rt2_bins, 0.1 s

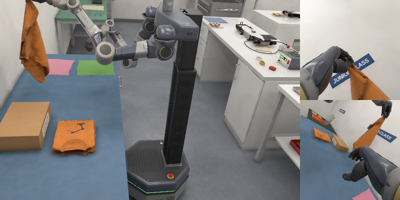R 455 -245 1034, 29 41 -87, 50 71 50, 62, tips 15 9 124, 21 85 126, 4 86 125, -12 86 122, -28 88 109. L 755 -13 1393, 84 -23 -50, -48 13 -87, 0, tips 12 -59 116, 23 -59 126, 2 -57 126, -12 -52 122, -28 -54 109. Base. Camera 384 1517 1727, -16 -84 -52, -99 15 7

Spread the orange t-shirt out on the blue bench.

0 128 128 128 128 128 128 91 128 128 128 128 128 128 128 128 128 128 128 128 128 128 128 128 128 128 128 128 128 255 128 128 128 128 128 128 128 128 128 128 128 128 128 128 128 128 128 128
